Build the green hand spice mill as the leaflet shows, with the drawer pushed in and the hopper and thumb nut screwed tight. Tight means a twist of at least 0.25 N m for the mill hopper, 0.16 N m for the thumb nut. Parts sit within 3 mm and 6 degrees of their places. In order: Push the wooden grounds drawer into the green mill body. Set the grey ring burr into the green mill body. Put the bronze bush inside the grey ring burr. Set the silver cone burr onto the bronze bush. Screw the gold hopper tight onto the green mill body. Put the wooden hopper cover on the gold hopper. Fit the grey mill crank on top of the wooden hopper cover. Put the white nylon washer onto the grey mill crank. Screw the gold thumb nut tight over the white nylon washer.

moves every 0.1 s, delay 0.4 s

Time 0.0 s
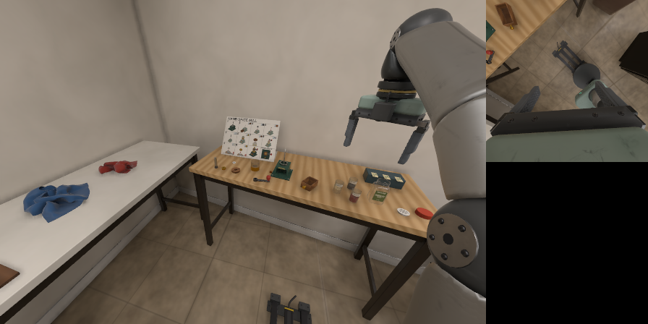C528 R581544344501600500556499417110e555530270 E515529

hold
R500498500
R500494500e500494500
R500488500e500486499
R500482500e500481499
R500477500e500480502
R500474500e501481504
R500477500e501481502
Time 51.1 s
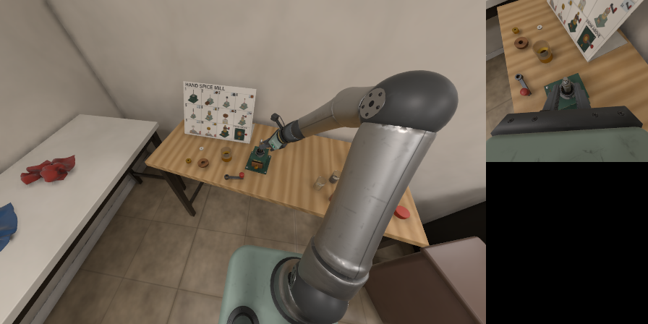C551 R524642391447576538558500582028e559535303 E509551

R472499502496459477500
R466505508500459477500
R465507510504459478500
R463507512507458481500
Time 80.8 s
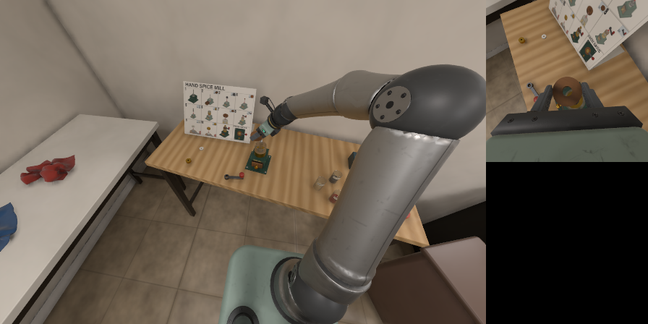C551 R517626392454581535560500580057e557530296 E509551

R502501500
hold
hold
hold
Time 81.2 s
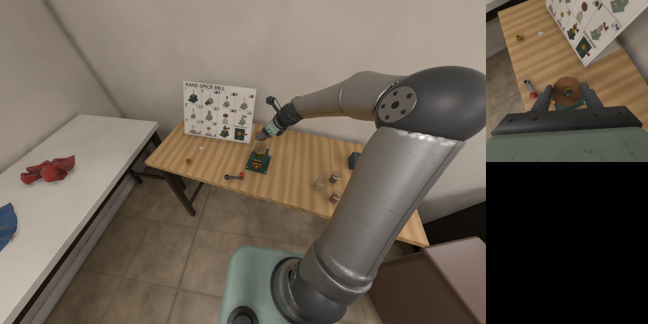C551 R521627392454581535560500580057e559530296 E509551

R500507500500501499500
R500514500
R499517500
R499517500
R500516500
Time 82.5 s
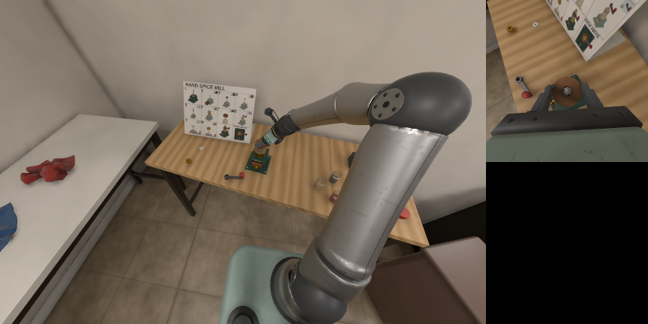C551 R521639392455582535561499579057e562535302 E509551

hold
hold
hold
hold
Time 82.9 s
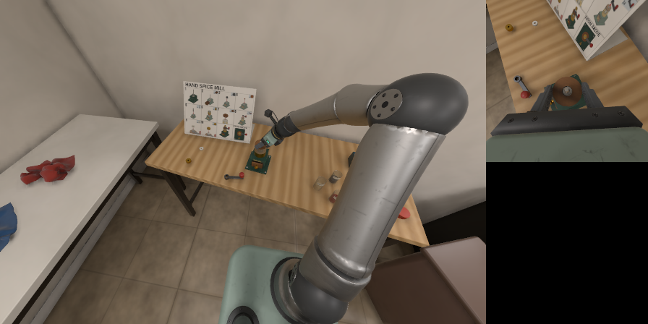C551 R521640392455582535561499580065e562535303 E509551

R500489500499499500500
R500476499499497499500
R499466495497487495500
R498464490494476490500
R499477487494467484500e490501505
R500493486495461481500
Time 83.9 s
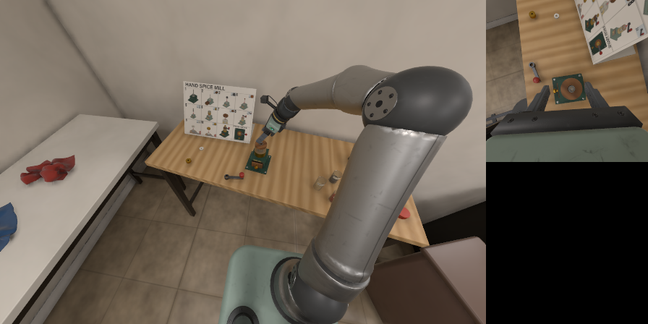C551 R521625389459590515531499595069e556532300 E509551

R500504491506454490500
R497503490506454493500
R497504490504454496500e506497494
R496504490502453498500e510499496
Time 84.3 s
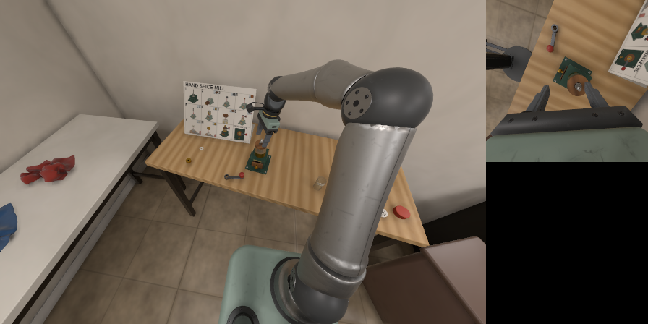C551 R521627383485599496466499594069e551534305 E509551

R496504490501452500500
R495504489500452500500
R496504489500453500500
R496505489500453500500
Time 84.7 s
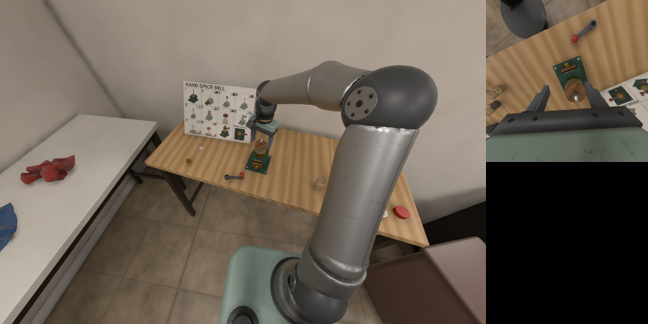C551 R520629379499600499413500549069e551533302 E509551

R496504489500452500500e513502500
R496504489499452500500e514503502
R497504489498452498500e512504504
R496504489497453496500
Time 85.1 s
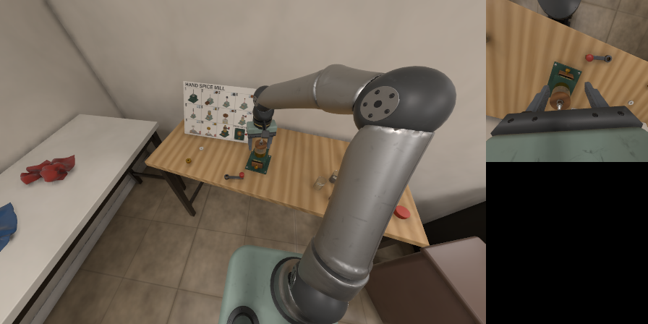C551 R518630374500600500402500479069e555532301 E509551

R497504490497454492500
R499504490497454488500
R500503491499455484500
R501502494502457481486
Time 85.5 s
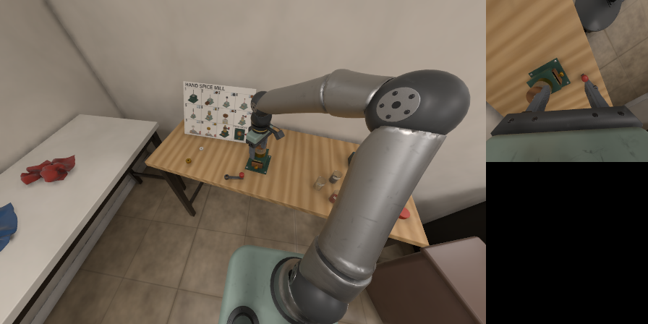C551 R517632369501600499442500419069e560534302 E509551

R500501495506459479500e483494494
R499501497510460478479e482491488
R499501498514460479500
R498503500516461481492
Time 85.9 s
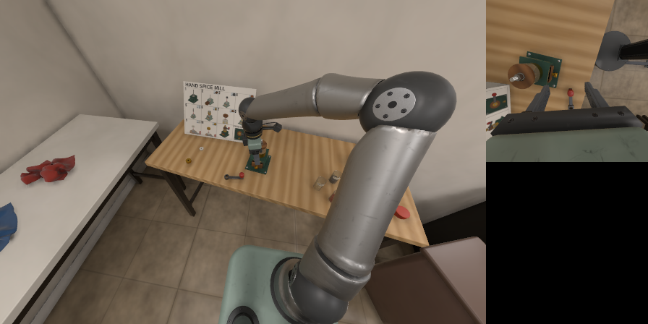C551 R516634365519598502508500400069e558535304 E509551

R498511504517464485500e490494491
R497521508517467489500e497503508
R498529511513476494500e502514525
R500533514507486498500e506523538
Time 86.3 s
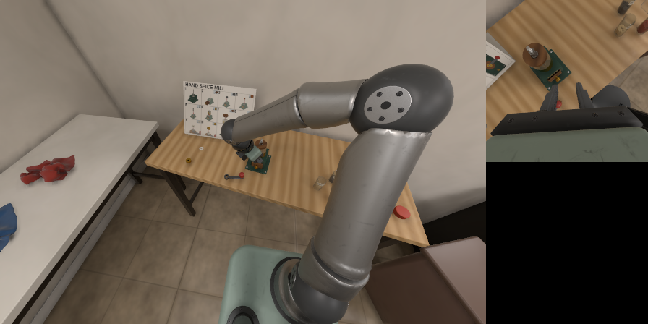C551 R516634363539585534566500424035e550530298 E509551

R503535516503493499500e507528541
R504535515e505530539
R504534514e504531535
R504532514501500500500
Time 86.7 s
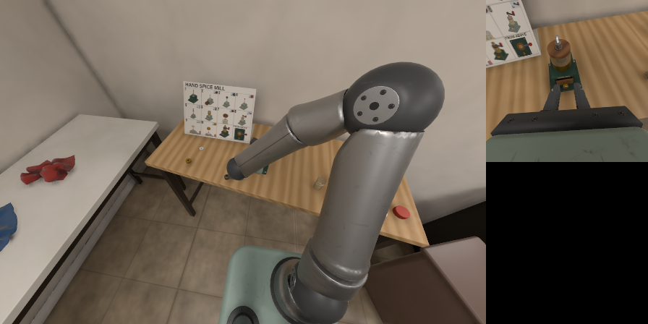C551 R515643366528567569593499463027e548532301 E509551

R505525513
R504517512
R504509511
R503503509
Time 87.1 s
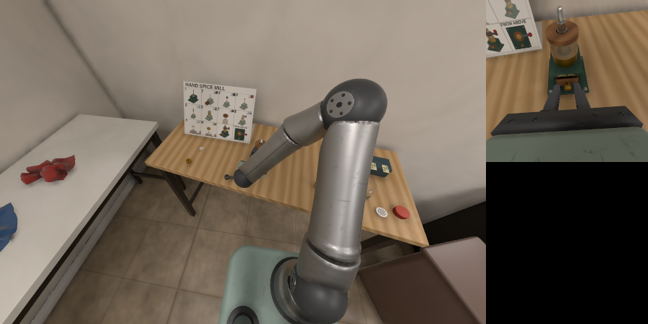C551 R517659373524565572595499469027e550545318 E509551

hold
hold
R500500500
hold
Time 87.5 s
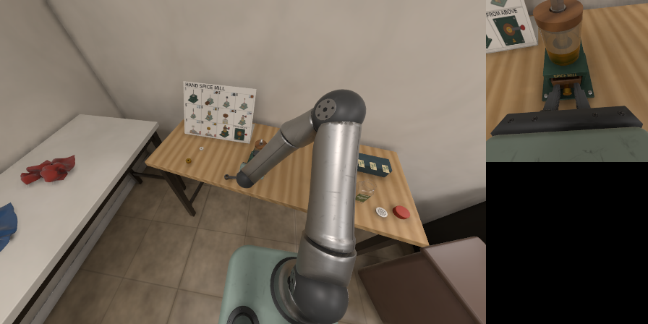C551 R518667378524564573595500469027e551553325 E509551

R500499499
R497493492
R493486483500499500500
R482481474499495500500
R471480470498490501510e492478479
R465484473497486501500e494483482
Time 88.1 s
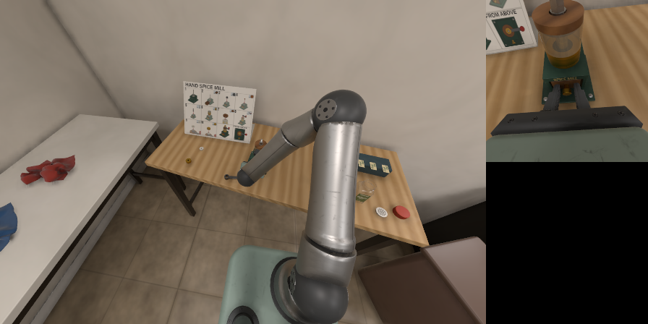C551 R519667379524564573595500469027e552552325 E509551

R466492480497485500500
R474500489497488500500
R483504495498492500500
R492506499
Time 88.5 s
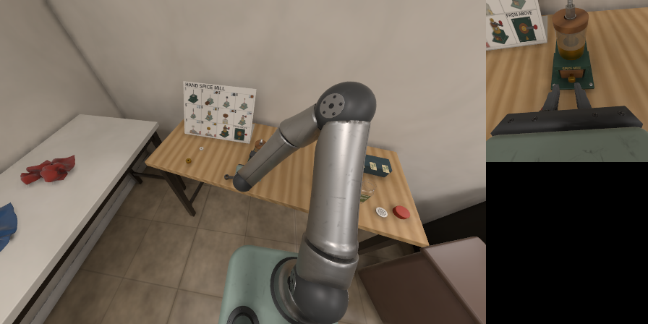C551 R513660371520565573597500474029e549545318 E509551

R497506501
hold
R501502501
hold
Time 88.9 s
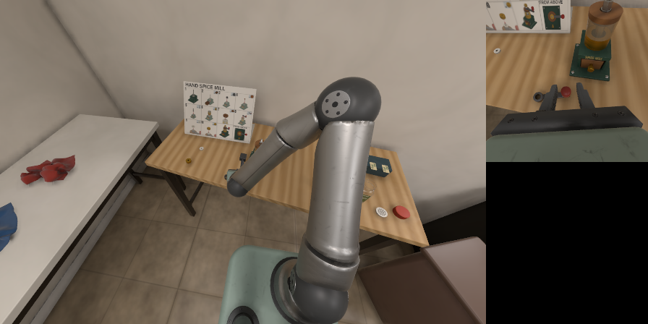C551 R500658363505568573600499494037e546542316 E509551

hold
hold
R500509503500499501500
R501517505
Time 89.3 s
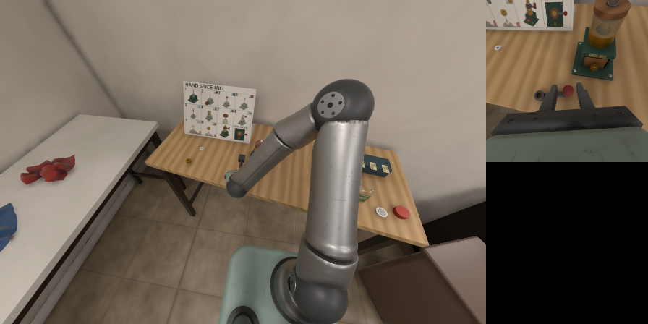C551 R499660363504568573600499495037e546544318 E509551

R502517505
R500513503
R500508501
R500504501
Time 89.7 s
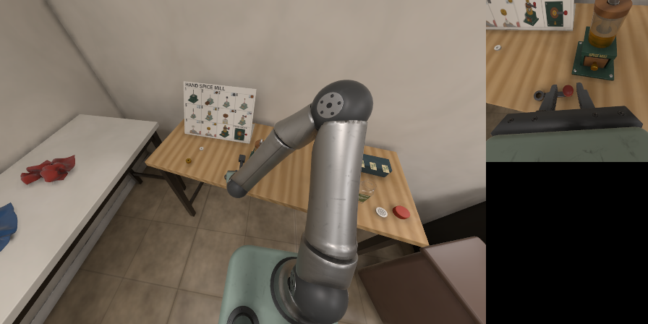C551 R499661364504568573600500495037e546545320 E509551

hold
R500501500
R500500500500500500463
hold
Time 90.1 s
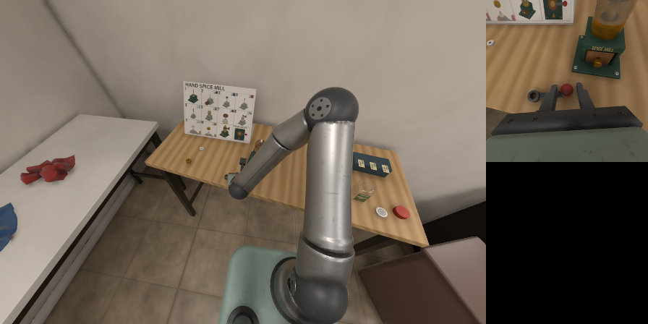C551 R499667365503568573600500495037e546551324 E509551

hold
hold
hold
hold
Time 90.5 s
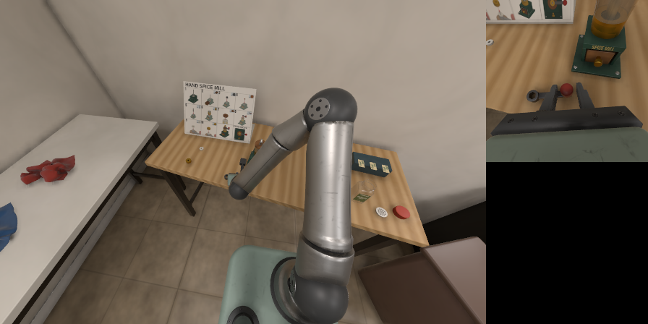C551 R500668366503568573600500495036e546551325 E509551

R501489501
R503477502
R508466503500501500500e510470468
R513459506500502500500
R519457510500503500500
R524458512500505500500
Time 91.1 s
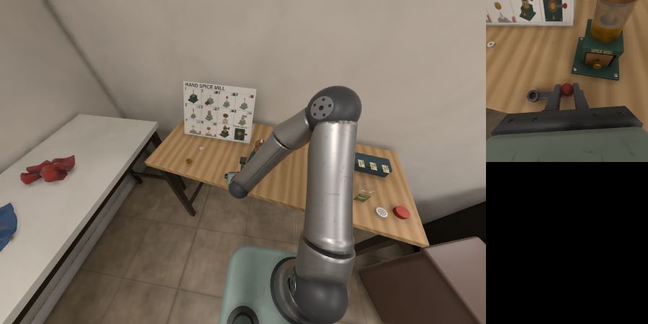C551 R500664366503568573600500495024e547550323 E509551

R530463515500507500500
R534466517500508500500
R536469519500509500500
R537470519501509500500
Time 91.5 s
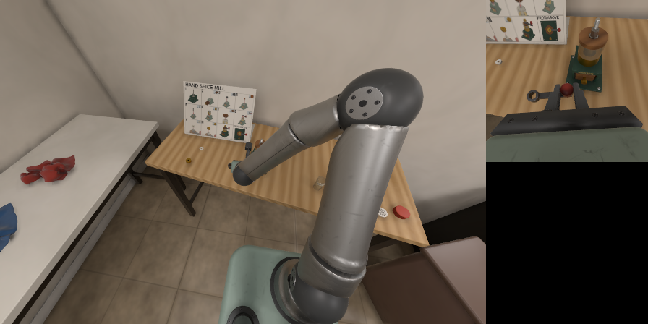C551 R507647369506568573600500492024e550535306 E509551

R537472519500509500500
R536474518500508500500
R532483516500506500500
R526493513
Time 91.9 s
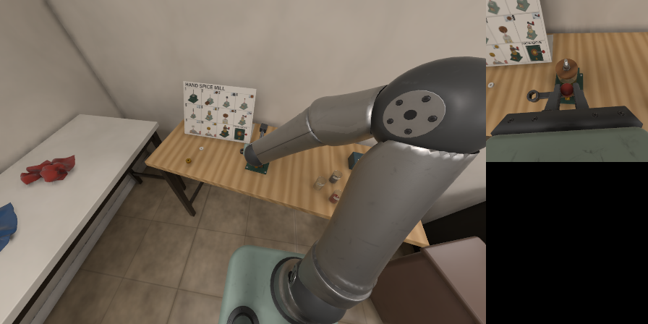C551 R521632377515568571598500479024e550526288 E509551

R518499510501502500500
R511501506
R506501503
R504501502
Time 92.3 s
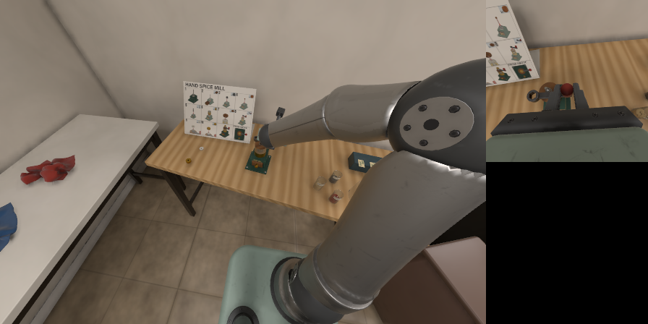C551 R535623383522569569595500470024e550523281 E509551

R502501501
R501500501
R501500500
hold
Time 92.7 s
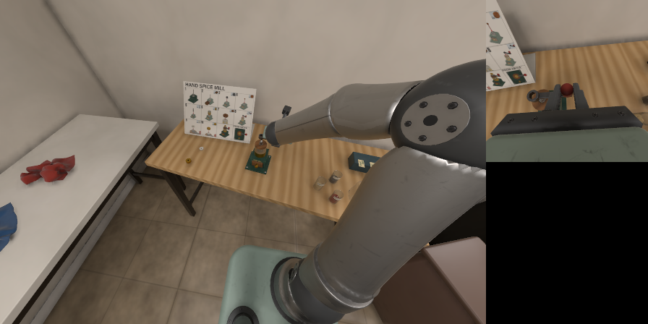C551 R541623387523568570595501468024e552524282 E509551

R500500500
hold
hold
R500505500499500500500
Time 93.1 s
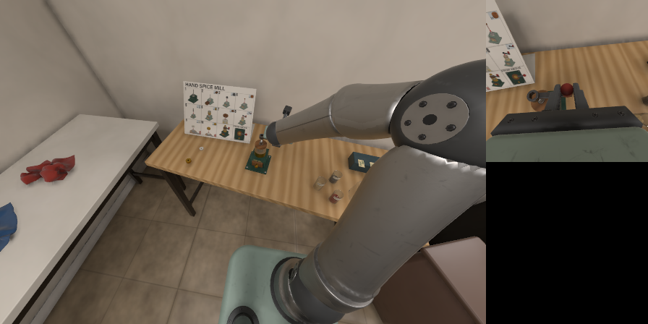C551 R541624387523568570595501468024e552524282 E509551

R500511500e508504511
R500514500e509506513
R500514499
R498511499500500500500
R500508500
R501508500
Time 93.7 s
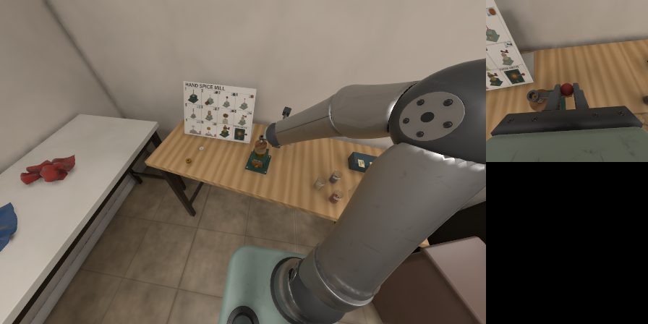C551 R541626387523569569595500468024e554525285 E509551

R500508500
R499505500
hold
hold
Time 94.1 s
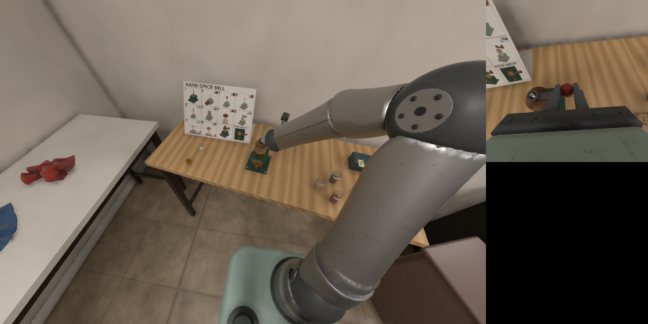C551 R541631387523569569595500468024e556527289 E509551

hold
R500500500500500500511
hold
hold
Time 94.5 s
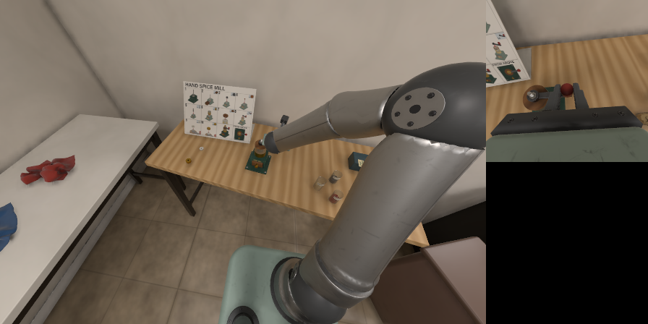C551 R541633387523569569595500468024e557528291 E509551

hold
R498496496
R494488488
R483485485
R467490489501498499500
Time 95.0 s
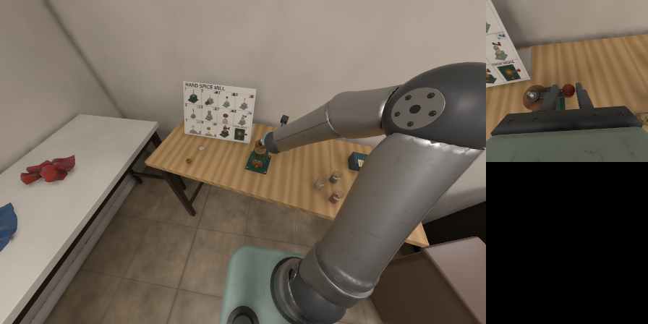C551 R541633387523569569595500468035e557528291 E509551

R456499499502497499500
R452508509502497500500
R451515515501497500500
R451517517501497499500e495524546
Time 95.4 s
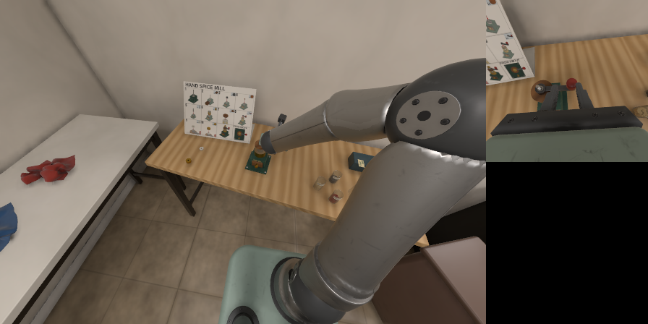C551 R536629382523568569595500469035e553525286 E509551

R451516516502496499500
R451516516502496500500
R450516516502496500500
R451517516502497500500
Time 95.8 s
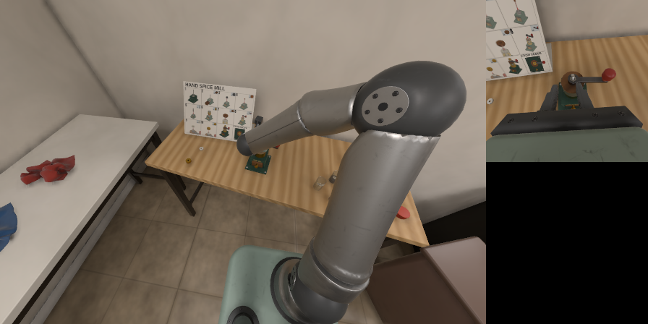C551 R515633386520567572596500473035e550529296 E509551

R451516516502497500500e476529531
R451516516502496500500e475530528
R452516516502496500500e472530524
R451516516502496500500e469530520
